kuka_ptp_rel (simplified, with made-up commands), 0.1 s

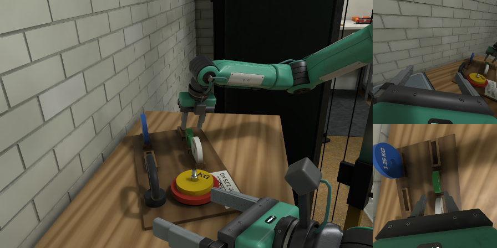R joints 44 39 -43 94 -142 98 -82, 659 -329 119, 24 -19 -95, -89 -44 -14, 46. L joints -3 15 14 132 56 -54 141, 548 272 281, 88 -46 -11, -48 -85 -22, 110. Torso joints 700. Base. Camera 487 588 558, 18 -89 -42, -98 -18 -5

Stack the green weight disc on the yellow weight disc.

R: PTP_REL {A1 1.91, A2 -0.13, A3 -2.53, A4 -2.18, A5 0.49, A6 0.84, A7 0.50}
L: PTP_REL {A1 0.03, A2 0.01, A3 0.01, A4 0.03, A5 -0.02, A6 -0.04, A7 0.05}
